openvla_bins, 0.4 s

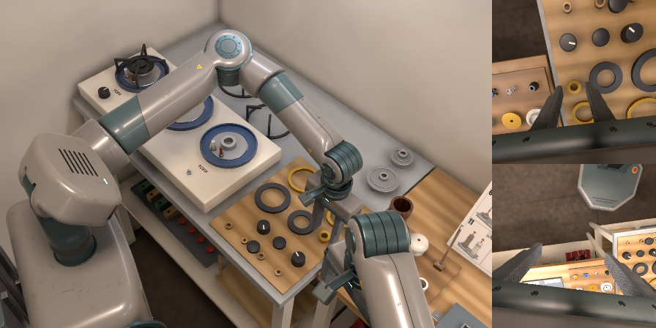R 176 267 901, 0 64 77, -44 -69 58, 128. L 195 163 1279, 0 64 77, -67 -57 47, 45. Base. Camera 1135, 0 -64 -77

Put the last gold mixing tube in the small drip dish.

128 128 128 128 128 128 255 128 132 132 128 128 128 91 128 128 128
